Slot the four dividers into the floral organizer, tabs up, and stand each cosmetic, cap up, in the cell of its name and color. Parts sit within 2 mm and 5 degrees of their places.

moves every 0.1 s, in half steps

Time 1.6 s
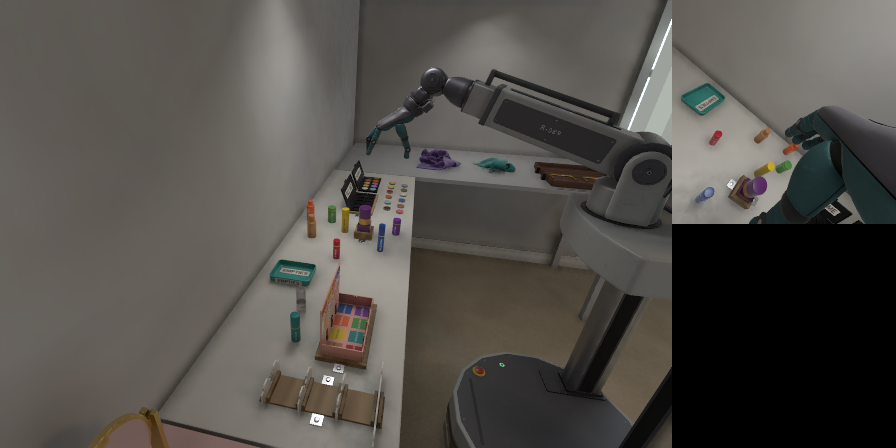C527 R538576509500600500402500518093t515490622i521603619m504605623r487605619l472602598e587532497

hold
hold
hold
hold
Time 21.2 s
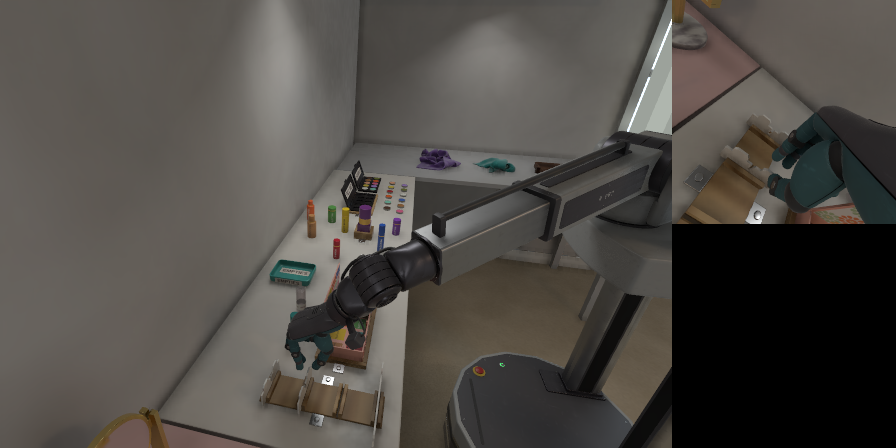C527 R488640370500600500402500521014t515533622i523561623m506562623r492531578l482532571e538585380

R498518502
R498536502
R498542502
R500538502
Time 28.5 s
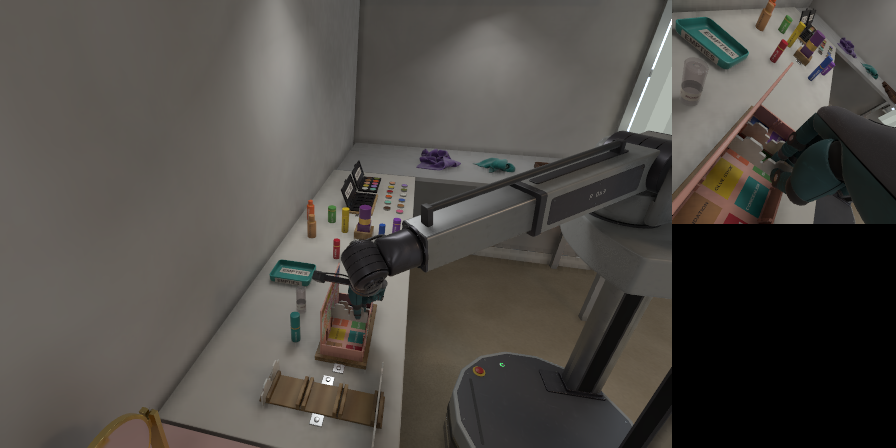C527 R514641407498600499522501598000t515540622i523554621m506554622r492529564l483531557e535585390

R500504502500502500500
R501504504500512500500
hold
R500502502500500500500
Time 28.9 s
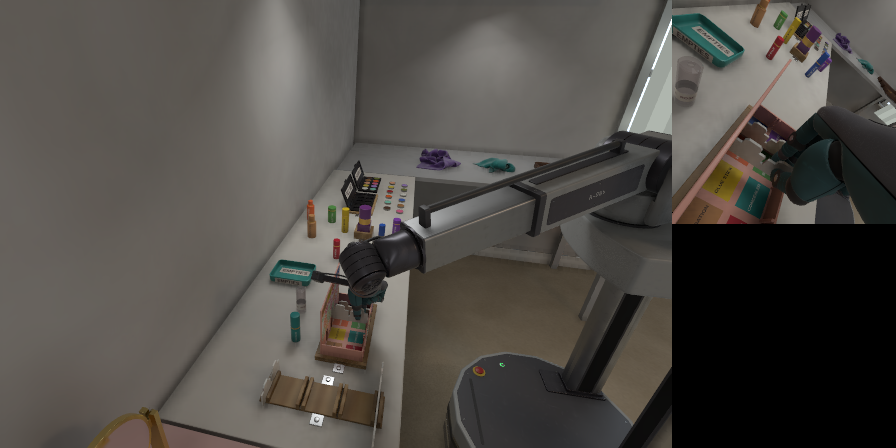C527 R515641408498600499526501597000t514540622i523554621m506554623r492529564l483531557e534586390

R500504500500494500500
hold
hold
hold
R499508504498498502500
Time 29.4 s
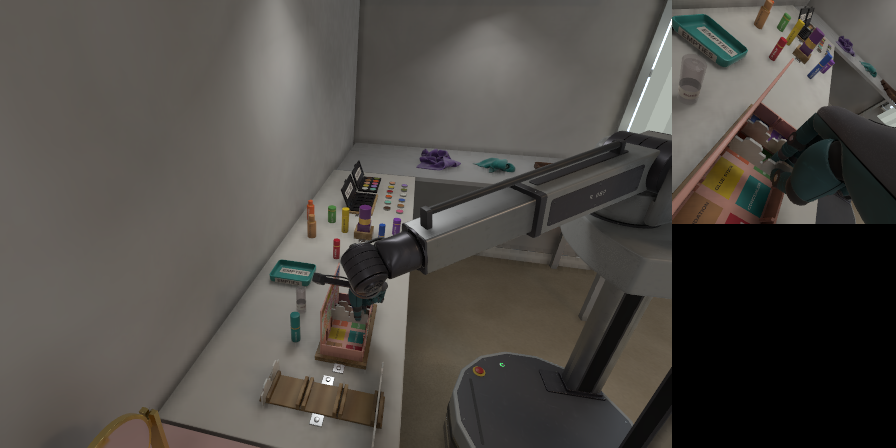C527 R515642408498600499524501597000t514540622i523554621m506554623r492529564l483531557e535586390

R499516504
R499522504496500499500
R500522502
R500518502
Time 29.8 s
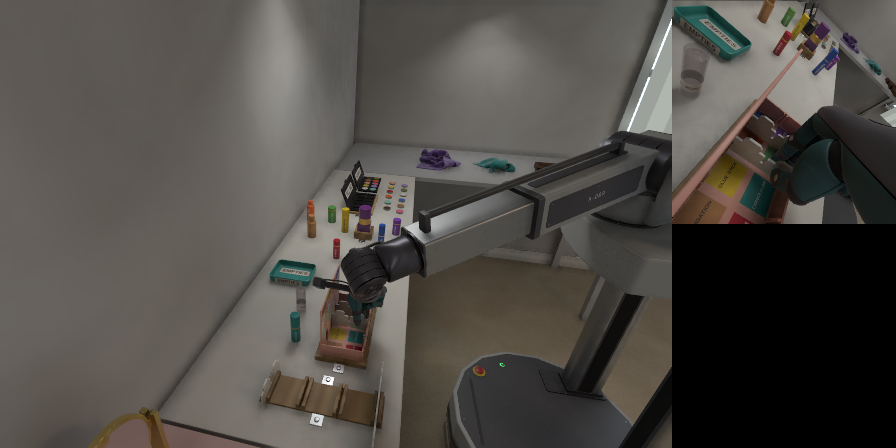C527 R515646408498600497523503597000t514540622i523554621m506554622r492529564l483531557e535589391

R500514502t500506497i500498499
R500508502t500502499i500499499m500499499
Rt500499500i500501500m500501500r500500501
Rr500500501
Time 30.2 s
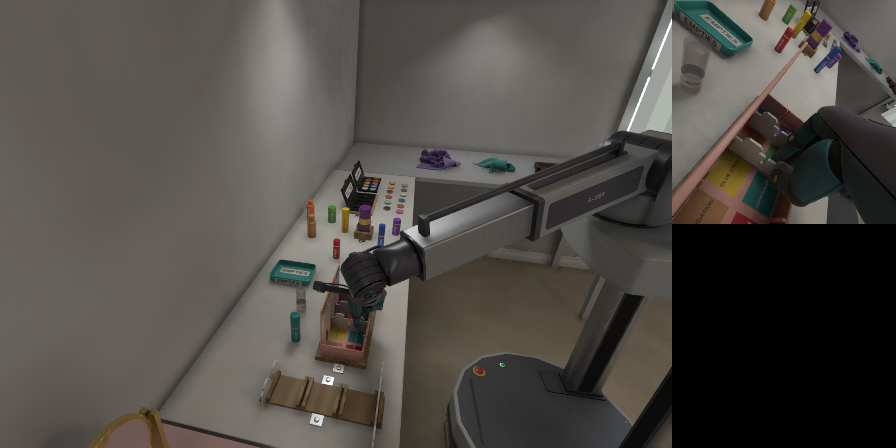C527 R515648408498600497523503597001t514539622i523554621m506555622r492529565l483531557e535591391

Rt500499500i500501500m500501500r500500499
Rt500499500i500501500m500501500r500500499
Rt500497500i500503501m500503500
Rt500495500i500506501m500506500r500500503l500500504
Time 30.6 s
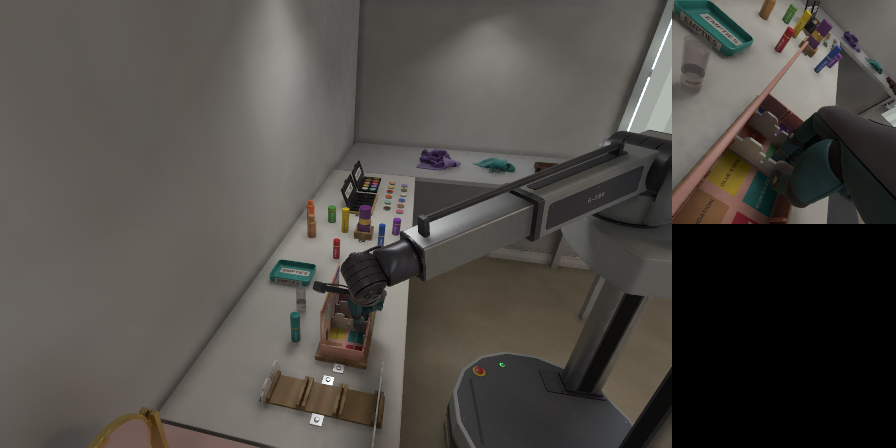C527 R515648408498600497523503597004t514537622i523556621m506556622r493529565l483531557e535591391

Rr499501506l500500505
Rt501497500i500504501l500500509
Rl500500505
Rr500501503l500500506
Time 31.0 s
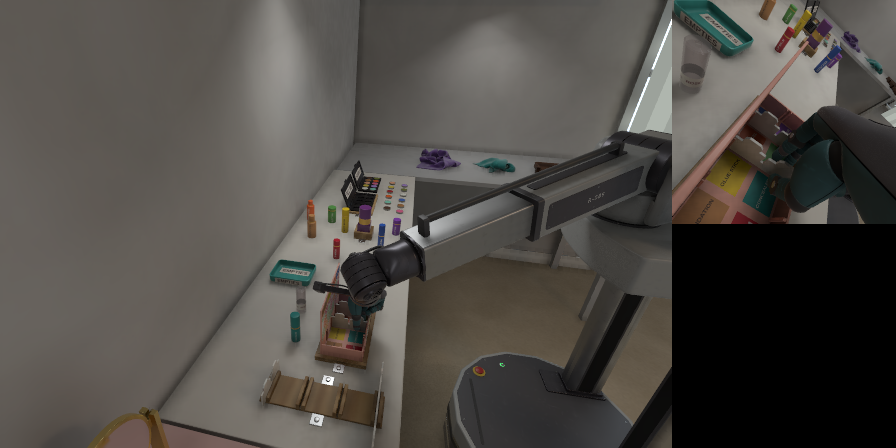C527 R515648408498600497523503597014t515533622i523562623m506562622r492530572l482531564e535591391

Rt500499500i500502500m500502500r500501503l500500505
R498498502t500498500i500502500r500501503
Rr499501503l500501502
R500498500r499501503l500501502
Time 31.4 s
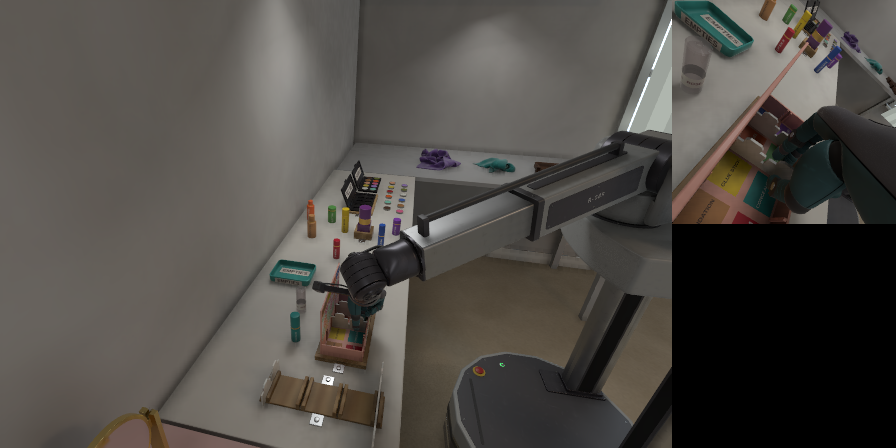C527 R514648408498600497523503597017t515531622i523563623m506563622r491531576l482531568e535591391

hold
Rr500500501l500501502
hold
R498496502t500502500i500499500m500499500
R498476502t500503499i500497499
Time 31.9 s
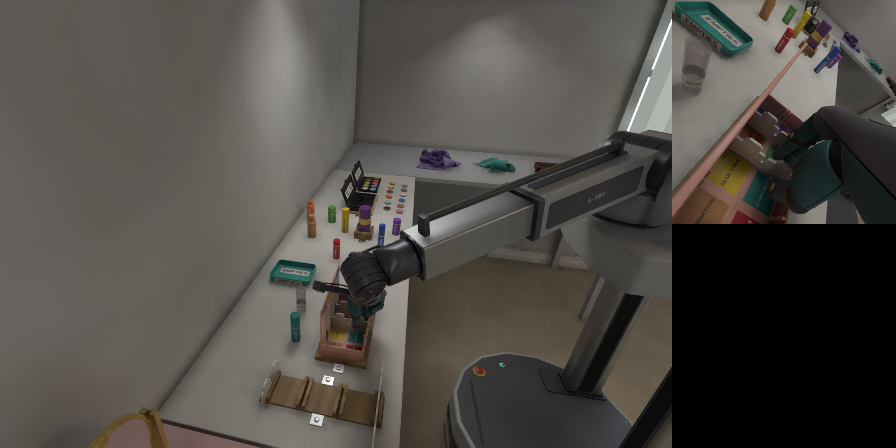C527 R514647407498600497523503597016t515532622i523563623m506563622r491531578l481532570e535591391

R500454502498498500500t501508498i500495499m500497499r500499497l501500498
R500444500500488500500t500501500i501500500m500501500r500500499l501500501
R499446496500476500500t500503499i500499500m500499500r500500499l501500500
R494442488500466500500t500505498i500498499m500497499r500499496l501500497
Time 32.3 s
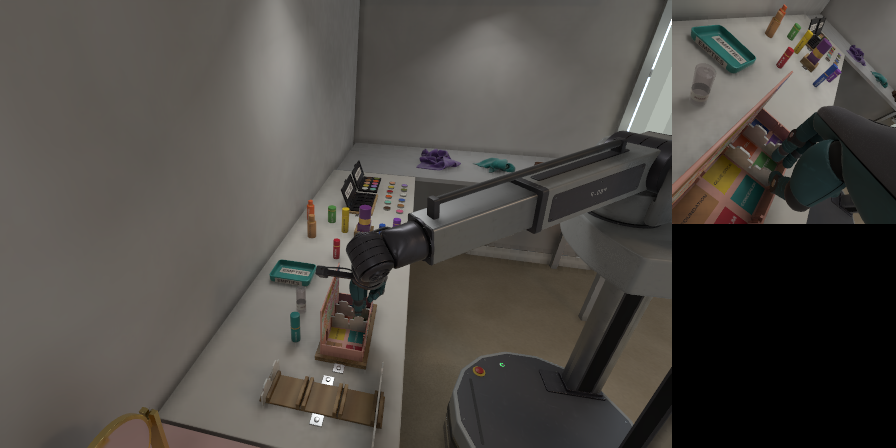C527 R514635407499600497511504599010t515536621i524560622m506562622r491531577l482532570e537582391

R492440482500462500500t501508497i499496499l502499496
R485440478502462500500t500496502i500502501m500501501r500500501l500501502
R479446475502462500500l500501504
R469452472500462500500l500501502
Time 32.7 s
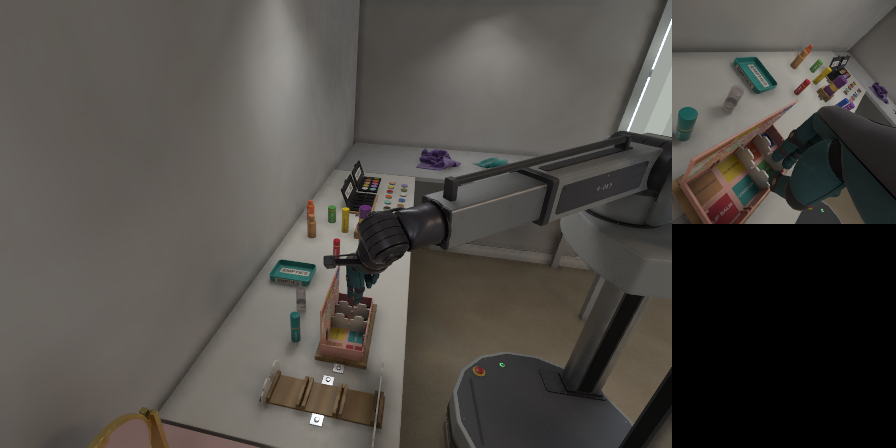C527 R511623401500600497484503599012t515535622i523561623m506562623r491531578l482532570e542571387

R462458469500462500500l500501502
R454464469500462500500
R449472470502462502500
R444482469502462502500
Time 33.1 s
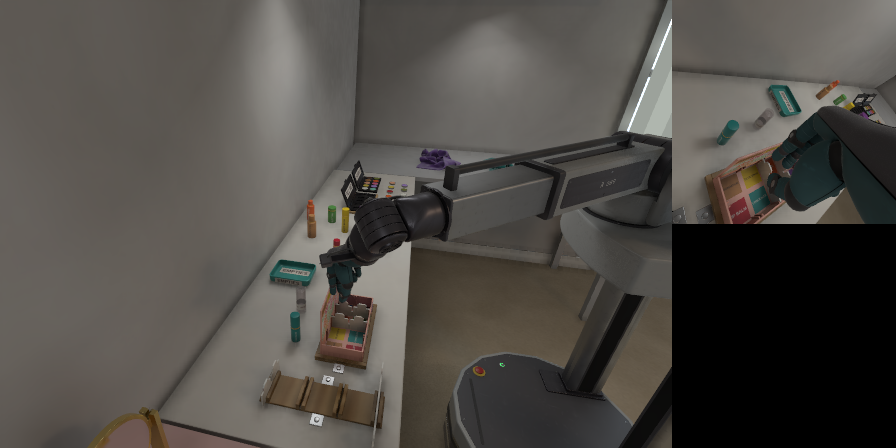C527 R501616394501600498457502590014t515533622i524562623m506562623r491531578l482533570e539565384

R440490468500462502500
R436500467500462500500
R435510469500462500500
R437520469500464502500
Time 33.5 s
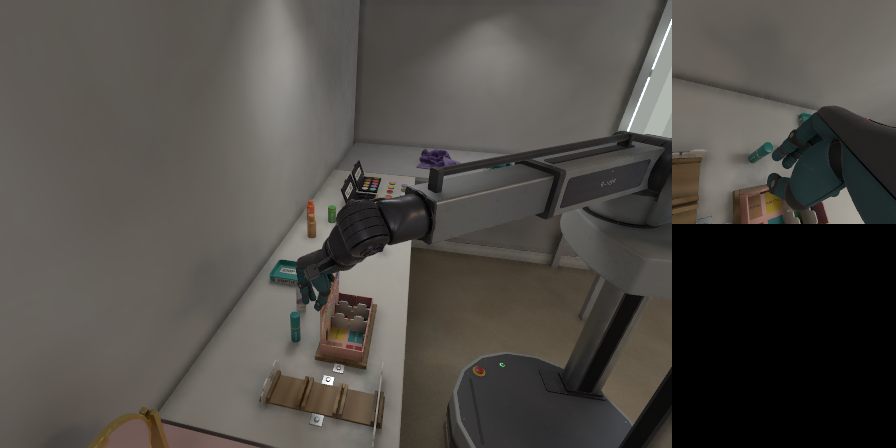C527 R488617387502600499434502575014t515533622i524562623m506562623r491531578l482533570e532564380

R439528470500464502500
R444536469500462502500
R448542469500462502500
R455548471500462502500
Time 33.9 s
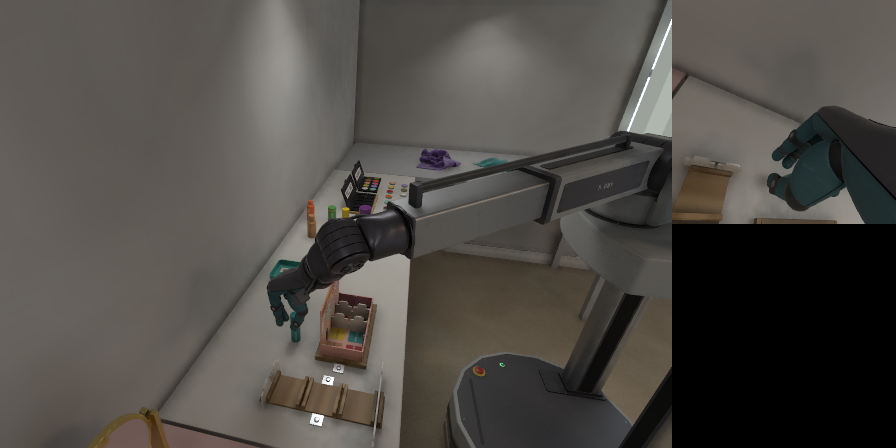C527 R477625380501600500416501554014t515533622i524562623m506562623r491531578l482533570e525571379

R461552473500462502500
R470554477498462502500
R480556481498464502500
R488548489500468502500
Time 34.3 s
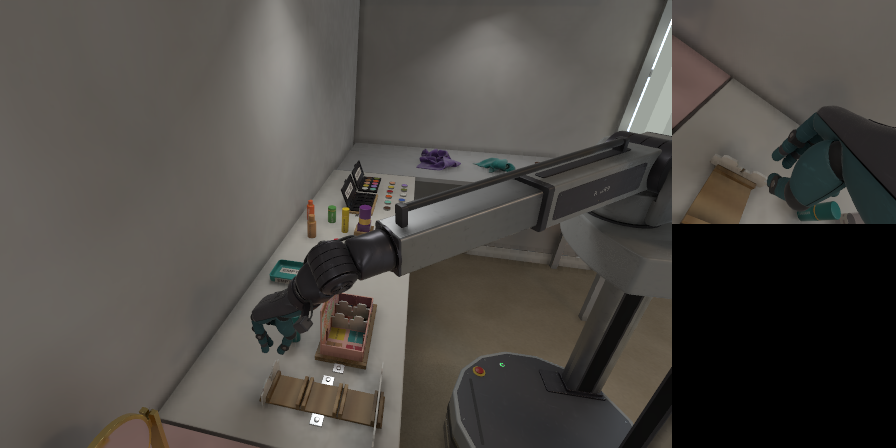C527 R471636374501600500405500530014t515533622i524562623m506562623r491531578l482533570e521580380

R495538495500474502500
R500520500
R502508502498496500500
hold
